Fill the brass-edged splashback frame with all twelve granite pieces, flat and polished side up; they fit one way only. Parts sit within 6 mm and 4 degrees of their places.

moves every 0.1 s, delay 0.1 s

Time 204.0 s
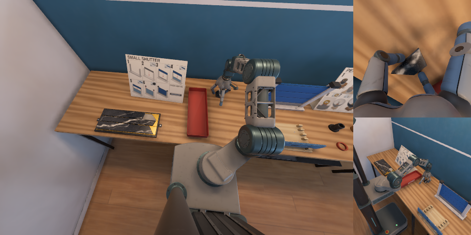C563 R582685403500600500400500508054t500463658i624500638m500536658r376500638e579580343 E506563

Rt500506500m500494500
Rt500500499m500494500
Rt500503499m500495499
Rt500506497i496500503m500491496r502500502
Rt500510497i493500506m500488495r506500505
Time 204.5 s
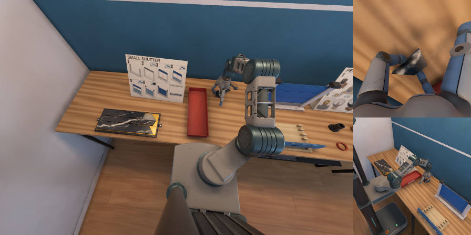C563 R582685403500600500400500508044t500467658i624500638m500530658r376500638e579580343 E506563

Rt500510497m500488495r507500506
Ri493500505r507500506
Ri493500505r507500505
Ri493500505m500487495r507500505
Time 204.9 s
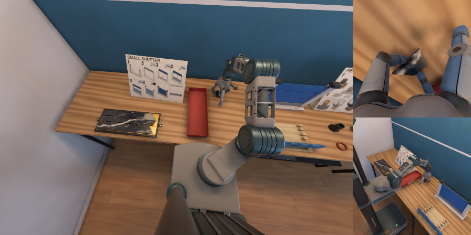C563 R582685403500600500400500508042t500469657i615500645m500530658r384500645e579580343 E506563

Ri493500505r507500505
Ri493500505r507500505
R500499500i493500504r507500504
R500497500i492500504r504500502
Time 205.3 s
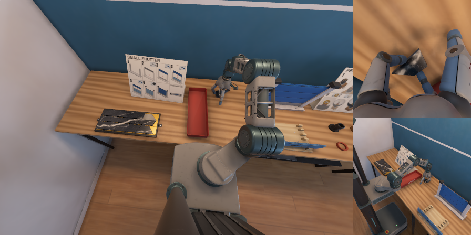C563 R582685403500600500400500508042t500469657i607500651m500530658r392500651e579580343 E506563

R500492500
R500484500t500508497i494500503r504500502
R496475498501501501500r505500503
R490466495503503502500
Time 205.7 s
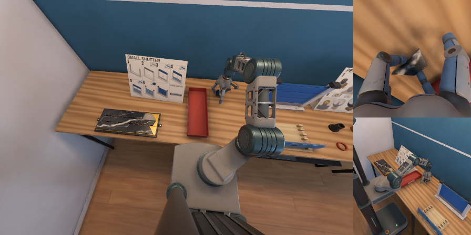C563 R582681403500600500400500508042t500469657i599500655m500530658r397500653e579576341 E506563

R480461491506507504500
R467459485509511507500
R456463480511515510500e496467455
R448470476514518514500
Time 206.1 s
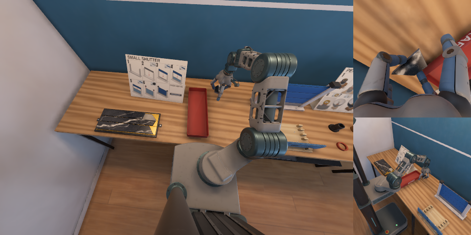C563 R571665398493599512402491520042t500469657i598500656m500530658r400500655e577562326 E506563

R443480474515519517500
R441490474514518518500
R440496474512518518500
R440499474508518517500
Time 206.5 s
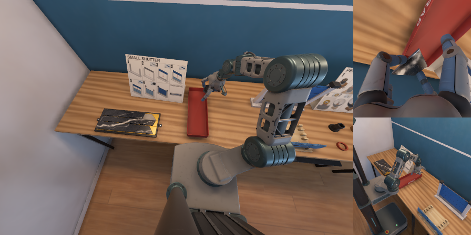C563 R547657389478591536416463540042t500469657i598500656m500530658r400500655e573553309 E506563

R440500475504517515500
R440501476499517513500e475499488
R440500476496516512500
R441499475494516510500
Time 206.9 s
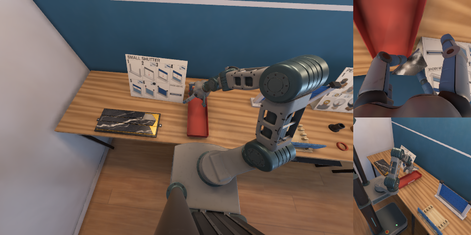C563 R521657378471583547439446558042t500469657i598500656m500530658r400500655e563551303 E506563

R441500476492516508500
R439500477489517507500
R439499477484517504500
R440499477479517501500
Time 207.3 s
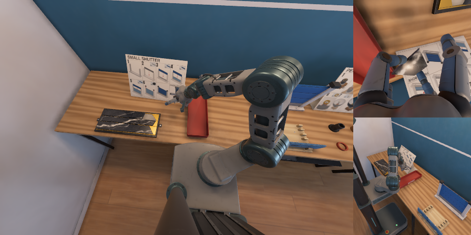C563 R495657368472586542462450577042t500469657i598500656m500530658r400500655e549552304 E506563

R440501478475518497500
R439505478472518494500
R440511479471518493500e447530538
R443519480473517492500
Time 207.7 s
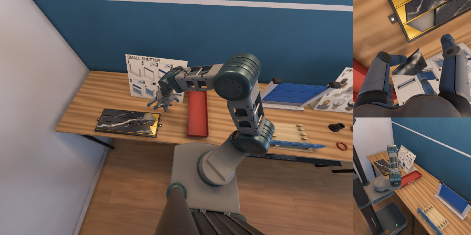C563 R469659358485598513484485597042t500469657i598500656m500530658r400500655e529560317 E506563

R452524483478515491500
R461528487483512492500
R474526491489508495500
R487521495494505498500
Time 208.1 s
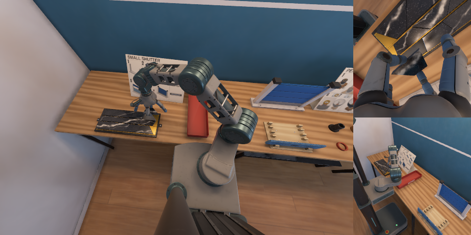C563 R451669350497599485504515599042t500469657i598500656m500530658r400500655e508574330 E506563

R495514498
R499508499
R500503500
hold
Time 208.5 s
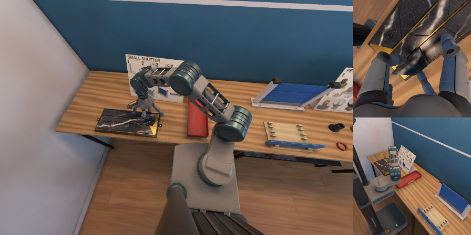C563 R448675349498598482508518598042t500469657i598500656m500530658r400500655e505577332 E506563

hold
hold
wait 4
R500501500500501500500t500506498m500488495
R500502499m500490496r499500499
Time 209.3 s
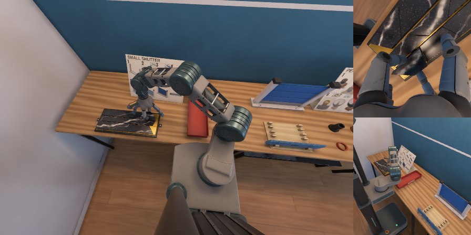C563 R448675349497598482508518598042t500469657i598500656m500530658r400500655e506577332 E506563

R501505499t500505499i501500500m500491496
R501507499t500504499i503500499
R501509500i504500498m500492497r498500499
R500508500i505500497m500493498r497500498
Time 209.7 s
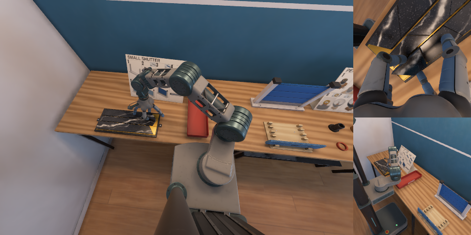C563 R448677349497598482508518598043t500468658i600500655m500530657r399500654e505578332 E506563

R500506500i505500497r496500498
Ri504500498r496500498
R500501502t500504499i503500498r496500498
R501501503i503500498m500493497r497500498
